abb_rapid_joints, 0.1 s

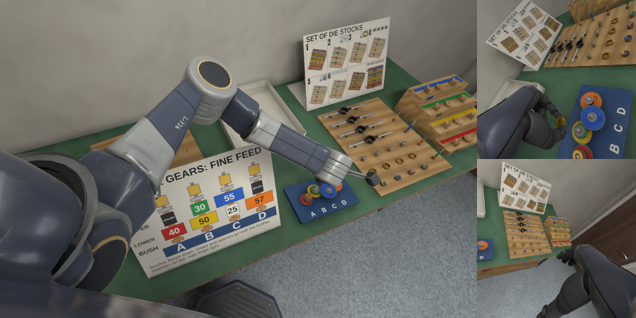R joints 78 80 -45 102 77 -101 13, 432 -403 451, 0 0 -100, 100 0 0, 96, tips 15 -12 123, 21 106 124, 4 106 125, -13 107 122, -28 104 102. L joints -2 80 -117 72 46 -62 101, 535 -55 113, 0 0 -100, -100 -6 0, 7, tips 16 -32 124, 16 -61 126, 6 -45 63, -10 -42 56, -22 -41 51. Torso joints 739. Base. Head 24 56. Camera 99 26 738, 52 23 -83, 40 -92 0
T_ROB_R: MoveAbsJ [78.4,79.8,-44.5,102.1,76.6,-100.5,12.9], vmax, fine, tool0;
T_ROB_R: g_MoveTo 96.0;
T_ROB_R: Set_thumb [14.9,-12.0,123.1];
T_ROB_R: Set_index [21.1,105.6,124.2];
T_ROB_R: Set_middle [3.9,106.3,125.3];
T_ROB_R: Set_ring [-12.5,106.7,121.6];
T_ROB_R: Set_little [-28.1,104.4,102.2];
T_ROB_L: MoveAbsJ [-2.3,79.7,-116.8,71.6,45.6,-62.0,101.1], vmax, fine, tool0;
T_ROB_L: g_MoveTo 6.7;
T_ROB_L: Set_thumb [15.7,-31.5,123.9];
T_ROB_L: Set_index [16.0,-61.2,125.6];
T_ROB_L: Set_middle [6.2,-45.2,62.9];
T_ROB_L: Set_ring [-9.7,-42.2,56.1];
T_ROB_L: Set_little [-21.8,-41.5,50.9];
Set_torso [738.8];
Set_base [0.0,0.0,0.0];
Set_head [23.6,55.6];

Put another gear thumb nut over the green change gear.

T_ROB_R: MoveAbsJ [78.3,79.8,-44.5,102.1,76.6,-100.5,13.0], vmax, fine, tool0;
T_ROB_L: MoveAbsJ [-3.8,78.2,-117.0,71.2,44.2,-62.0,101.9], vmax, fine, tool0;
T_ROB_L: g_MoveTo 0.0;
T_ROB_L: Set_thumb [16.9,-42.5,120.8];
T_ROB_L: Set_index [17.4,-50.4,122.3];
T_ROB_L: Set_middle [6.1,-45.2,62.8];
T_ROB_L: Set_ring [-10.7,-42.0,56.3];
T_ROB_L: Set_little [-21.1,-40.7,51.7];
